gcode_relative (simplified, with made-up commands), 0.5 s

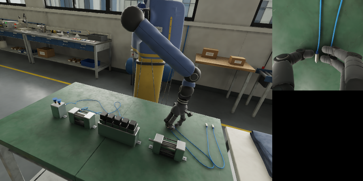R 771 -54 854, 5 -11 -99, 37 -92 12, 20, tips 0 -22 158, 15 21 160, -15 19 159. Base. Camera 1444 -451 1473, -87 17 -46, 15 99 8

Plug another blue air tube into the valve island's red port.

G91 G1 X0.0 Y0.0 Z0.0 A0.0 B0.0 C0.0 S11.4
M100 (thumb) 0.0 5.8 -0.1
M100 (index) 0.0 -4.5 -0.1
M100 (middle) 0.0 -4.5 0.0
